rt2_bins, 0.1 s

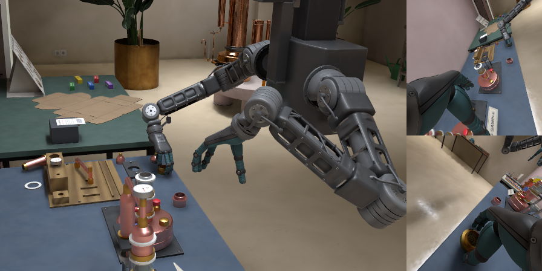R 324 -448 14, 1 0 -100, -18 98 0, 63, tips 15 8 125, 23 86 125, 6 86 125, -10 40 66. L 390 300 332, 0 0 -100, -58 82 0, 96, tips 15 12 123, 21 -106 124, 4 -106 125, -13 -107 122. Base. Camera 839 1360 851, -33 -88 -35, -94 33 5

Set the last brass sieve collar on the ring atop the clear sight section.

0 128 128 127 128 128 128 107 128 132 128 128 128 128 128 127 128 128 128 128 128 128 128 128 128 128 0 128 128 128 128 128 128 128 128 128 128 128 128 128 128 128
